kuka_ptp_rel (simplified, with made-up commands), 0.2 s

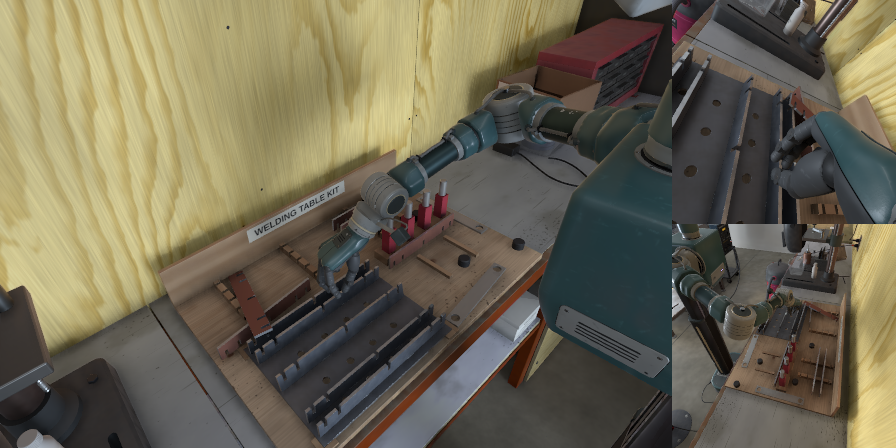R joints 78 29 -102 103 68 -36 15, 472 94 110, -2 6 -100, 39 92 4, 4, tips 15 38 124, 24 57 126, 6 57 125, -10 40 66, -21 39 60. Torso joints 795. Base. Camera 31 489 749, 58 -52 -62, -70 -71 -6

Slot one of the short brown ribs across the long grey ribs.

PTP_REL {A1 -1.89, A2 1.82, A3 -0.71, A4 4.17, A5 -8.37, A6 -2.19, A7 5.93}
GRIP(4.2)
